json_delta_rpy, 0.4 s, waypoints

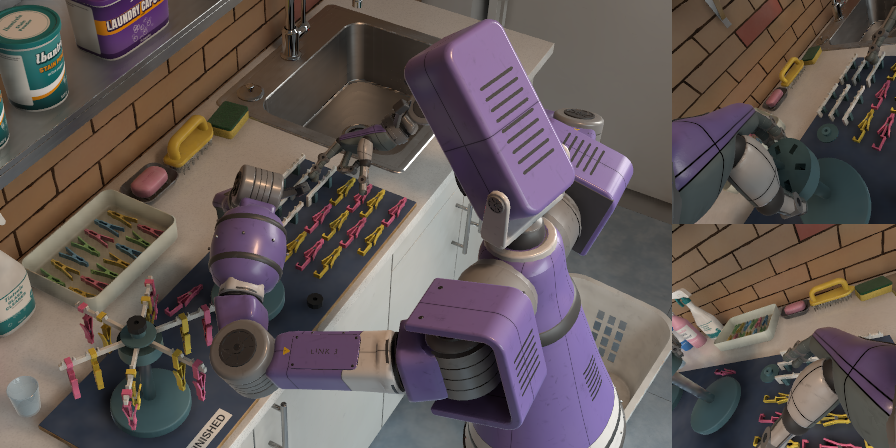R 460 -285 160, 0 82 -57, 98 -12 -17, 96, tips 15 -12 123, 24 105 124, 6 106 125, -10 40 66. L 515 -28 203, 0 0 -100, -86 51 0, 65, tips 15 -8 125, 25 -88 125, 6 -89 125, -10 -40 60. Base. Camera -263 1072 1477, 35 -65 -68, -88 -48 1

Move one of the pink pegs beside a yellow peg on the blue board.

{"right": {"position": {"x": -1.8, "y": 0.6, "z": -0.7}, "rotation": {"roll": 0.0, "pitch": 0.1, "yaw": 0.0}, "thumb": {"thumb_x": -0.2, "thumb_y": 0.3, "thumb_z": 0.1}, "index": {"index_x": 0.1, "index_y": 0.1, "index_z": 0.0}, "middle": {"middle_x": 0.1, "middle_y": 0.0, "middle_z": 0.0}, "ring": {"ring_x": 0.0, "ring_y": 0.0, "ring_z": -0.1}}, "left": {"position": {"x": -54.5, "y": 51.3, "z": 17.6}, "grip": 0.53, "thumb": {"thumb_x": 3.7, "thumb_y": -47.8, "thumb_z": -13.4}, "index": {"index_x": -3.0, "index_y": 26.0, "index_z": -3.0}, "middle": {"middle_x": -0.1, "middle_y": 25.5, "middle_z": -5.6}, "ring": {"ring_x": 0.0, "ring_y": -1.0, "ring_z": -3.0}}, "base": {"forward": -0.1, "left": -0.1, "turn_left": 0.0}}
